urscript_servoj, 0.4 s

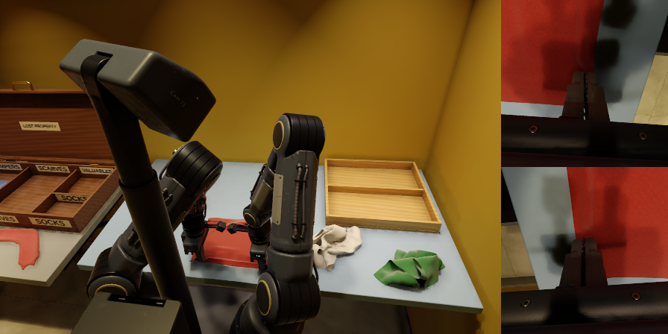R joints -26 37 -6 131 -39 24 -32, 311 -101 794, 0 0 -100, 100 -1 0, 2. L joints -70 61 -62 130 -119 -38 54, 317 106 794, 0 0 -100, -100 1 0, 1. Torso joints 465. Base. Camera -358 -233 1634, 81 17 -56, 16 -98 -7
servoj([-0.4530, 0.6402, -0.1039, 2.2895, -0.6734, 0.4276, -0.5521]) # right
rq_move(251) # right
servoj([-1.2191, 1.0638, -1.0836, 2.2747, -2.0775, -0.6557, 0.9510]) # left
rq_move(252) # left
set_torso([0.465])
set_base([0.000, 0.000, 0.0000])

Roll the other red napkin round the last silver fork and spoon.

servoj([-0.4133, 0.5190, -0.0216, 2.2518, -0.5905, 0.5852, -0.6387]) # right
rq_move(255) # right
servoj([-1.3142, 1.0221, -1.2279, 2.2354, -2.2172, -0.7816, 1.0531]) # left
rq_move(255) # left
set_base([0.000, 0.000, 0.0001])
